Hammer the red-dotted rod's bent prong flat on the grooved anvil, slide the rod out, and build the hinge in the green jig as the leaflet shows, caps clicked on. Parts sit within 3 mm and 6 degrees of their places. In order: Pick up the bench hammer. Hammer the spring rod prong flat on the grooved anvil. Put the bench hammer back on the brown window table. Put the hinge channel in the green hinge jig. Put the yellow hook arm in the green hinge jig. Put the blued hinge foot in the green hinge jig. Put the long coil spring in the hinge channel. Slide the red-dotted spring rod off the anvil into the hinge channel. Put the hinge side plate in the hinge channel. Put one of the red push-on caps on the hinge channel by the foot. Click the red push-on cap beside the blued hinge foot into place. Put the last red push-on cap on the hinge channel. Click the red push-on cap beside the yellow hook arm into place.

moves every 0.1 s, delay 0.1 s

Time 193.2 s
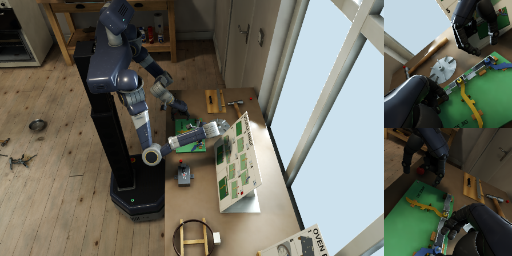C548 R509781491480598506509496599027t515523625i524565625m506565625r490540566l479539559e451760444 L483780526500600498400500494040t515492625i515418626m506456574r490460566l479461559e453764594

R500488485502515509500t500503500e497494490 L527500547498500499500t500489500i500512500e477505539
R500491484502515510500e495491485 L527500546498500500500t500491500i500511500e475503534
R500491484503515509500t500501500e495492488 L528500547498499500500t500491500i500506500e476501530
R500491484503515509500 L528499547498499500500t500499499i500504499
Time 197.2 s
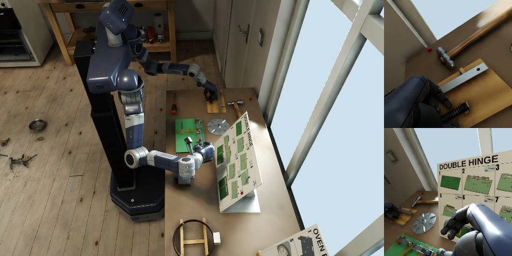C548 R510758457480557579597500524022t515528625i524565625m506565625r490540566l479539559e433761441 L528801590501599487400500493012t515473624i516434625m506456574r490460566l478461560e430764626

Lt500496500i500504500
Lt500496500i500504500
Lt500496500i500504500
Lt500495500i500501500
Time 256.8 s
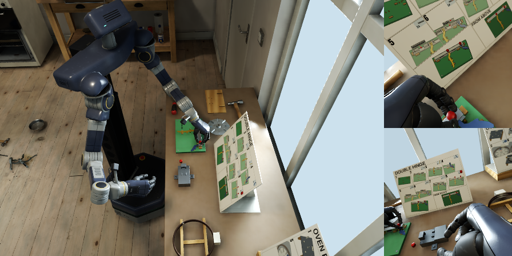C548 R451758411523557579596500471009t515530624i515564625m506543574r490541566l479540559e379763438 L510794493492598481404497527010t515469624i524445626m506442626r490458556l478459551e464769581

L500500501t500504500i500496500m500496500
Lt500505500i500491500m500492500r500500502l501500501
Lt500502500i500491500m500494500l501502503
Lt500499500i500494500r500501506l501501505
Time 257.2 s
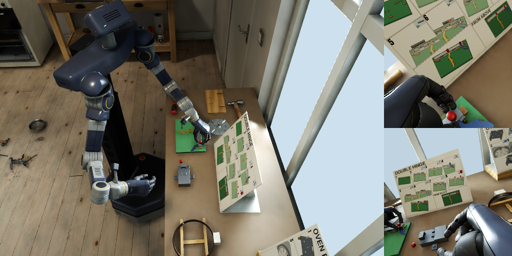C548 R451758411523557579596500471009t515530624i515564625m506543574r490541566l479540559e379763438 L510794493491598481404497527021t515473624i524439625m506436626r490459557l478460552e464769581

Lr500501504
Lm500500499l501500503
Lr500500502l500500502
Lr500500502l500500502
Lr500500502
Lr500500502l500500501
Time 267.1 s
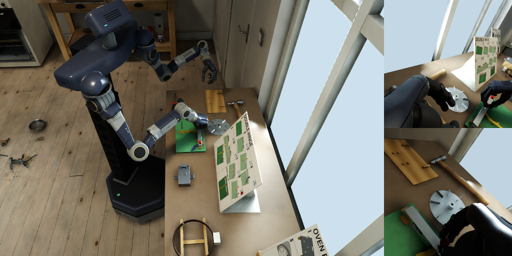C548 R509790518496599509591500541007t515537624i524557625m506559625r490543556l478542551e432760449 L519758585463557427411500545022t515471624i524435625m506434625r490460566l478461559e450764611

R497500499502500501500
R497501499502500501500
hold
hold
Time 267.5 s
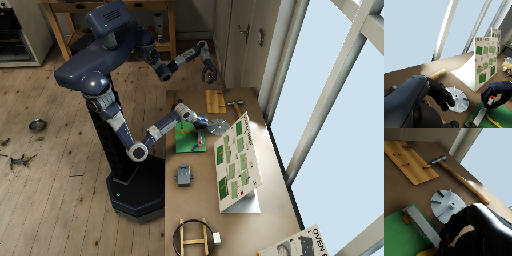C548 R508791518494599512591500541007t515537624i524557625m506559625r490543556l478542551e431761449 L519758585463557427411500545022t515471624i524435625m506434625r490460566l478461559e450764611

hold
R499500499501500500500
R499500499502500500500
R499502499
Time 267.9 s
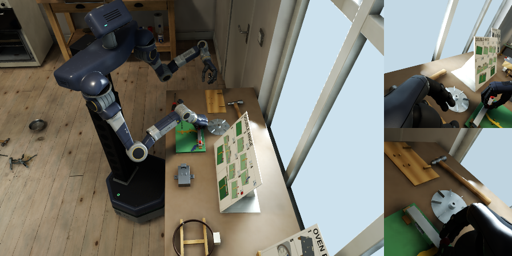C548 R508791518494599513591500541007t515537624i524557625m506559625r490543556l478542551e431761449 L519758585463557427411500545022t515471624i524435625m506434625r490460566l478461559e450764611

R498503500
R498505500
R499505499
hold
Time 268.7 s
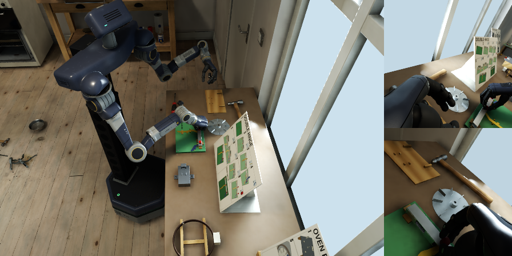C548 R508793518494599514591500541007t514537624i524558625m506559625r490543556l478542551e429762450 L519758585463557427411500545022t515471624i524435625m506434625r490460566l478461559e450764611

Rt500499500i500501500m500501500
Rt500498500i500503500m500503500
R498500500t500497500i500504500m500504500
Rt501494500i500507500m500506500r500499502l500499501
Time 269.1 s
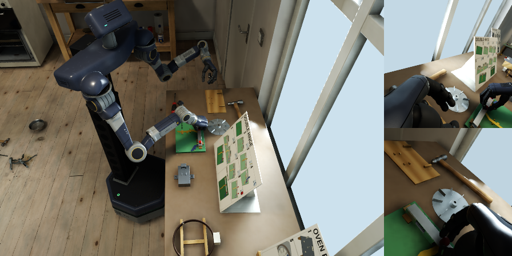C548 R508793518494599514591500541012t514534624i524560626m506562625r490543556l478542551e429762450 L519758585463557427411500545022t515471624i524435625m506434625r490460566l478461559e450764611

Ri500505499r500497503l500500503
Rm500501500r500498506l500499503
Rr500499504l501498506
hold
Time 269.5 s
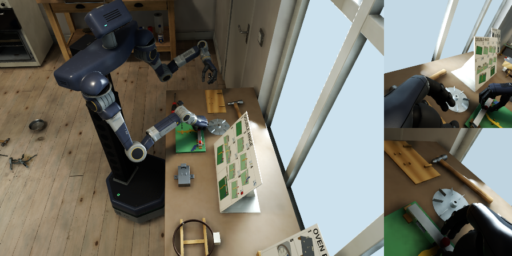C548 R508793518494599514591500541022t515529624i524566625m506566625r490540561l478540555e429762450 L519758585463557427411500545022t515471624i524435625m506434625r490460566l478461559e450764611

Rr500501504l500500503
Rl500500502
Rr500500502
Rr500500502
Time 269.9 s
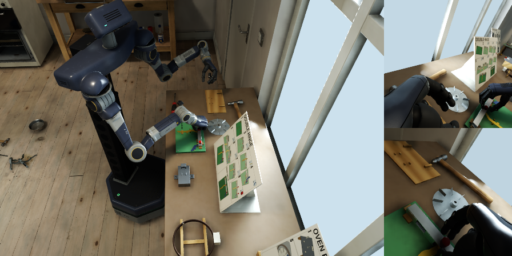C548 R508793518494599514591500541022t515529624i524566625m506565625r490541565l478539559e429762450 L519758585463557427411500545022t515471624i524435625m506434625r490460566l478461559e450764611

Rr500499501
R499496499
R499491499e505495496
R498489498
R496492495
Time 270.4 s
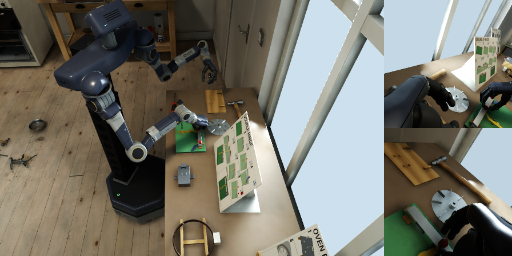C548 R508791518494599514591500541022t515529624i524566625m506565625r490540566l478539559e430761449 L519758585463557427411500545022t515471624i524435625m506434625r490460566l478461559e450764611

R494496494
R493499493
R494501493
R495503495
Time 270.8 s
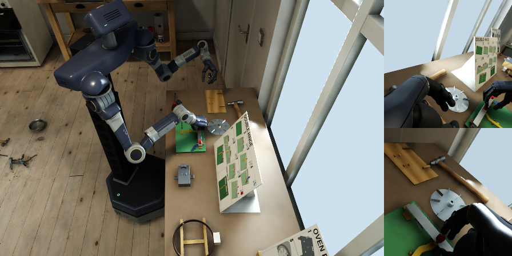C548 R506790515494599514591500541022t515529624i524566625m506565625r490540566l478539559e428762447 L519758585463557427411500545022t515471624i524435625m506434625r490460566l478461559e450764611

R497505496
R498506498
R498507499i500500501
R498509499500500501500
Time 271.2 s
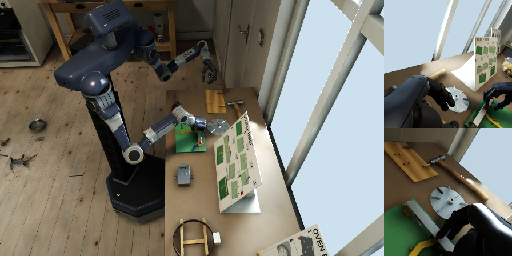C548 R505791514495599515591499541022t515529624i524566625m506565625r490540566l478539559e426763447 L519758585463557427411500545022t515471624i524435625m506434625r490460566l478461559e450763611

R498510499
Ri499500501
Ri499501501
hold
hold
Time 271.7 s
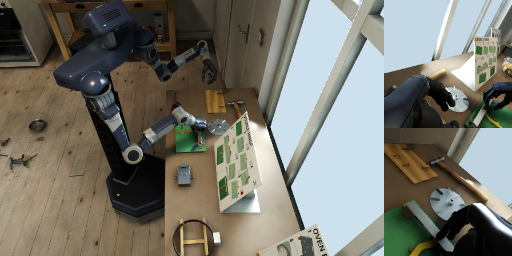C548 R506791514496599516591497541021t515529624i524564625m506565625r490540566l478539559e426763448 L519758585463557427411500545022t515471624i524435625m506434625r490460566l478461559e450763611

R497505498i500502501
R497501498i500503501
R499497500
R501495502
R502495505
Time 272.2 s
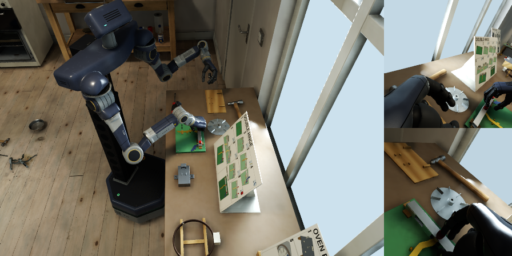C548 R505791514494599515591499541022t515529624i524566626m506565625r490540566l478539559e427762447 L520759585463557427411500545022t515471624i524435625m506434625r490460566l478461559e450764611

R504497506i500499500
R505499506
R504501506
R502504503
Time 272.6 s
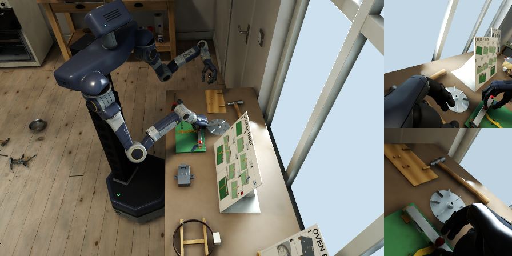C548 R507789517494599515591500541022t515529624i524566626m506565625r490540566l478539559e430761448 L519758585463557427411500545022t515471624i524435625m506434625r490460566l478461559e450764611

R500507500
R499509500
R498508500
R498505500
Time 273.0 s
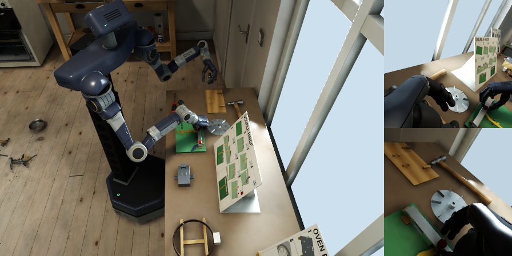C548 R508792518494599515591500541022t515529624i524566626m506565625r490540566l478539559e430761449 L519758585463557427411500545022t515471624i524435625m506434625r490460566l478461559e450764611

hold
hold
Rt500504500i500494499m501496500
R499499499i500493499m501495500
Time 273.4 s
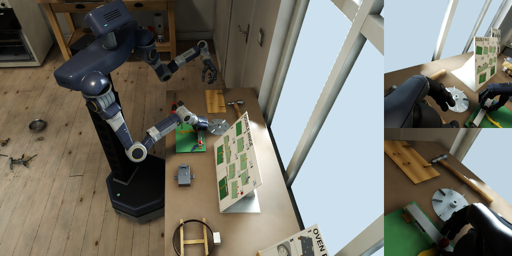C548 R508794518494599515591500541022t515529624i524565626m506565625r490540566l478539559e430762450 L519758585463557427411500545022t515471624i524435625m506434625r490460566l478461559e450763611

Rt500504500i500494500m500495500
Rt500504500i500496500m500495500
Rt500504500i500495500m500495500
Rt500499500i500499500m500495500
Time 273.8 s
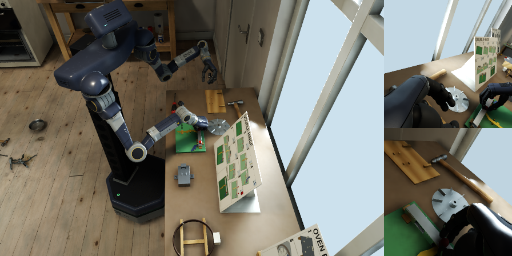C548 R508794518494599515591500541011t515533625i524559626m506559625r490540566l478539559e430762450 L519758585463557427411500545022t515471624i524435625m506434625r490460566l478461559e450763611

Rt500502499i500498499m500499499
Rt501507498i499497499m500498499
Rt501512497i499495498m499497498r500500497l501500497
Rt501513496i499494498m499495497
Rr500500497
R499499499m500494498r500500497l501500498
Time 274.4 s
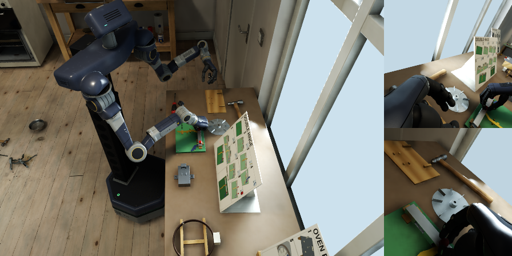C548 R508794518494599515591500541008t515534624i524557625m506557625r490540563l479539557e430762450 L519758585463557427411500545022t515471624i524435625m506434625r490460566l478461559e450764611

R499497499t501511497i498494498m500495498l500500498
R499496500r500500497l500500498
R499496500r500500497l500500498
R499496500
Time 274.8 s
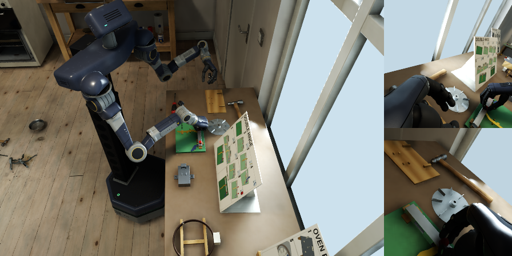C548 R508793518493599514591500541008t515535624i524558625m506557625r490540560l479539554e430762449 L520758585463557427411500545022t515471624i524435625m506434625r490460566l478461559e450764611

Rr500501498l500501498
hold
hold
R499500499r499501499l500501499
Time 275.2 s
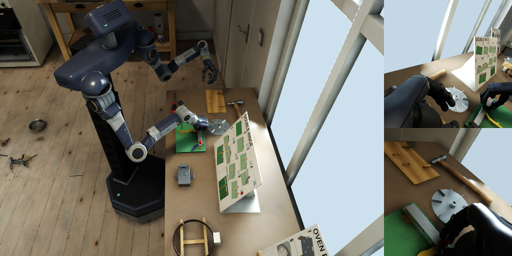C548 R508793518494599515591500541008t515534624i524558625m506557625r491541558l479540552e430761449 L519758585463557427411500545022t515471624i524435625m506434625r490460566l478461559e450764611

R499501499
R499501499
R498501500t500508497i499495498m500496498r500501499
Rt500503499i500498499m500499499r501500500
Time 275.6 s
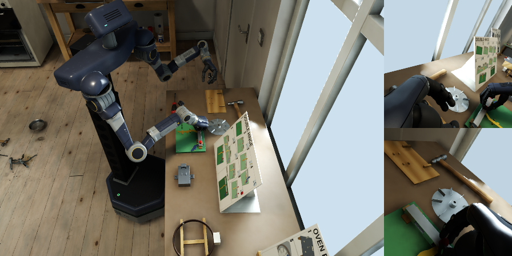C548 R508794518494599515591500541008t515534624i524558625m506557625r490541557l478541551e429762450 L519758585463557427411500545022t515471624i524435625m506434625r490460566l478461559e450763611

Rt500499500i500501500m500501500
Rt500498500i500502500m500503500r500499501
Rt500497500i500504500m500504500
R499499499t500496500i500505500m500505500
Rt500496500i500506500m500506500r500500502l500499504
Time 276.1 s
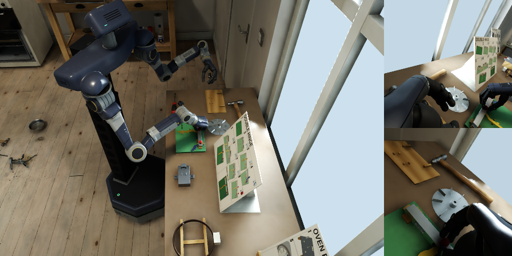C548 R508794518494599515591500541013t515532624i524560625m506560625r490541557l478541551e429762450 L519758585463557427411500545022t515471624i524435625m506434625r490460566l478461559e450763611

Ri500504500r500499506l500499503
Rl501498506
Rr500500503
Rr500500502l501499504
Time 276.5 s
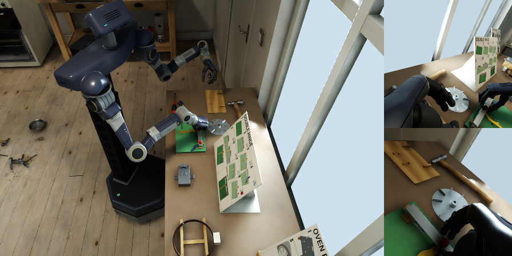C548 R508794518494599515591500541022t515528624i524566625m506566625r490540562l478540555e430762450 L519758585463557427411500545022t515471624i524435625m506434625r490460566l478461559e450764611

Rr500500502l500500502
hold
Rr500500502
hold
R499498500
R499488500e506495496
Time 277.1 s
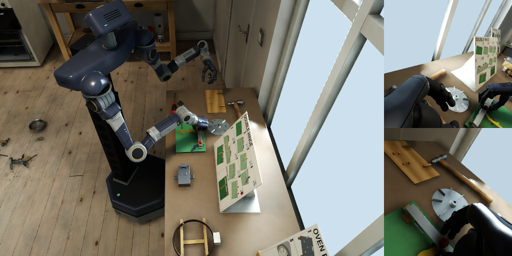C548 R508794518494599515591500541023t515528624i524566625m506566625r490540566l479539559e430762450 L519758585463557427411500545022t515471624i524435625m506434625r490460566l478461559e450763611

R498477498t500495500i500504500m500504500e508492494
R494469491502502501500t500489500i500511500m500511500e503494492
R489467481504504501500e495498489
R482475469506505502500
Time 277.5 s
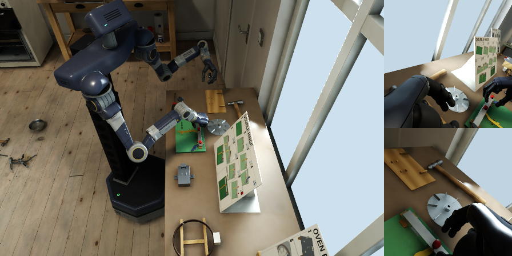C548 R506781514494598518593499538040t514520624i524575625m506575625r490540566l479539559e430760446 L520759585463557427411500545022t515471624i524435625m506434625r490460566l478461559e450764611

R477484459508507503500
R474489455509508503500
R474491455509508503500
R474491455509508503500
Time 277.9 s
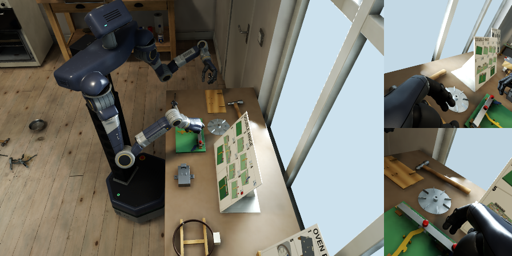C548 R498776498493595529596499528044t514517624i524577625m506577625r490540566l479539559e418764443 L519758585463557427411500545022t515471624i524435625m506434625r490460566l478461559e450764611

R474491454509508503500e465509506
R474492454510508502500e468507508
R474492454510508502500
R474492454510508502500
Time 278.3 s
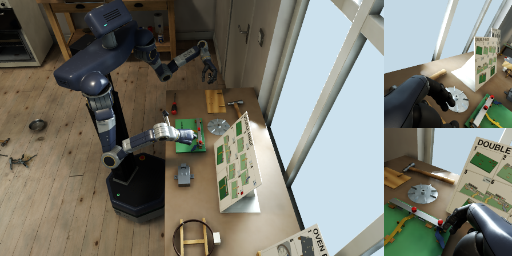C548 R487772478495590544599498515045t514517624i524577625m506577625r490540566l479539559e401769447 L519758585463557427411500545022t515471624i524435625m506434625r490460566l478461559e450763611

R474491454509508501500
R474491454509508501500
R474492455510508501500
R474492455510508501500
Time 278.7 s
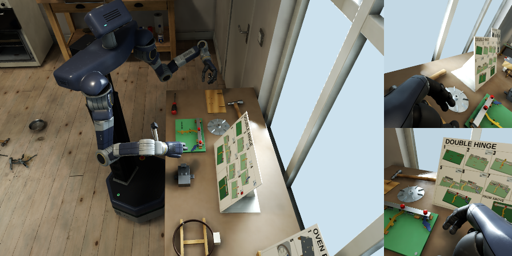C548 R477768458500582557600499502045t514517624i524577625m506577625r490540566l479539559e393771451 L519758585463557427411500545022t515471624i524435625m506434625r490460566l478461559e450763611

R473492454510508500500e490496491
R473492454510508499500
R473492455509508499500
R474491456509508499500
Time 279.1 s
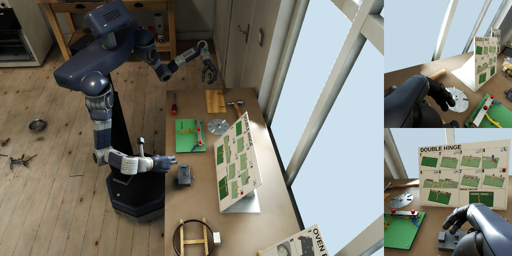C548 R466764439509573568599499489045t514517624i524577625m506577625r490540566l479539559e389770449 L519758585463557427411500545022t515471624i524435625m506434625r490460566l478461559e450763611

R474491456509508499500
R475492457509508499500
R476493460509507499500e490490483
R480494468507506499500
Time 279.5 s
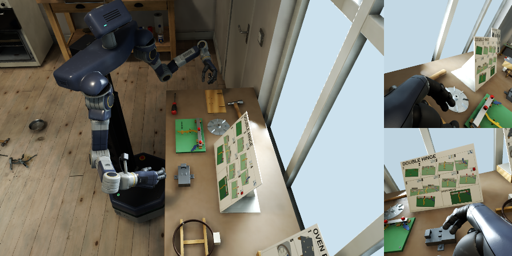C548 R456760420519562576597500477045t514517624i524577625m506577625r490540566l479539559e386767443 L519758584463557427411500545022t515471624i524435625m506434625r490460566l478461559e450763611

R486496477505504499500
R493497488
R497499497500501500500
hold
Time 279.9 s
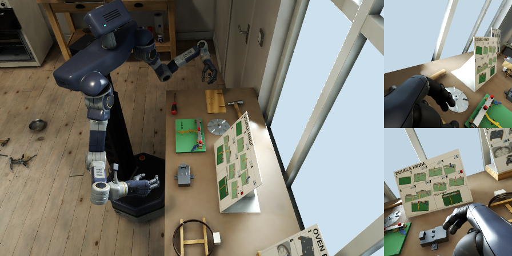C548 R451758411523557579596500472045t514517624i524577625m506577625r490540566l479539559e384764438 L519758584463557427411500545022t515471624i524435625m506434625r490460566l478461559e450763611

hold
R500499501
hold
hold
hold
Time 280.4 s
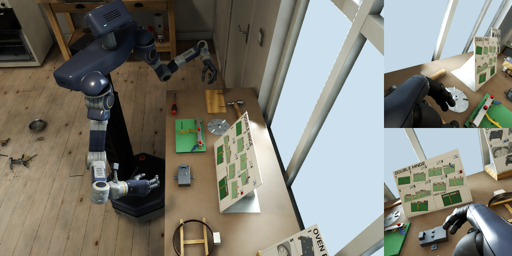C548 R451758411523558578596500471045t514517624i524577625m506577625r490540566l479539559e384765438 L519758584463557427411500545022t515471624i524435625m506434625r490460566l478461559e450763611

hold
hold
hold
hold
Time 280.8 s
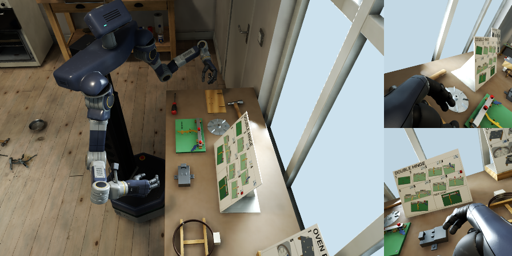C548 R451758411523558578596500471045t514517624i524577625m506577625r490540566l479539559e384765438 L519758584463557427411500545022t515471624i524435625m506434625r490460566l478461559e450763611

hold
hold
hold
hold
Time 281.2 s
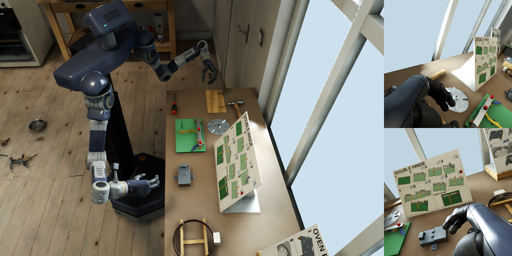C548 R451758411523558578596500471045t514517624i524577625m506577625r490540566l479539559e384765438 L519758584463557427411500545022t515471624i524435625m506434625r490460566l478461559e450763611

done
